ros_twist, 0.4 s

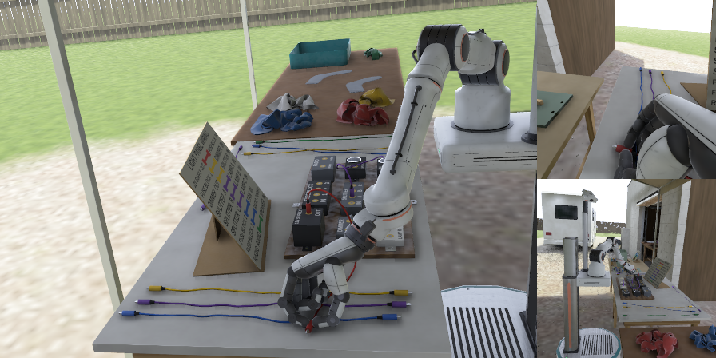R 484 740 -2, 9 49 -87, 98 -18 0, 0, tips 25 53 153, 26 79 156, 9 62 97, -14 57 86, -30 57 78. Base. Camera 318 1668 687, 21 -91 -36, -98 -18 -11

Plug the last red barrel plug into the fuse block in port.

twist: {linear: {x: 0.000, y: 0.001, z: 0.010}, angular: {x: 0.00, y: 0.00, z: 0.00}}
gripper: {position: 0.000}
thumb: {thumb_x: 0.000, thumb_y: 0.002, thumb_z: -0.001}
index: {index_x: -0.001, index_y: -0.002, index_z: 0.001}
middle: {middle_x: 0.000, middle_y: 0.002, middle_z: -0.015}
ring: {ring_x: 0.001, ring_y: 0.002, ring_z: -0.011}
little: {little_x: -0.003, little_y: 0.004, little_z: -0.010}
cmd_vel: {linear: {x: 0.000, y: 0.000}, angular: {z: 0.000}}
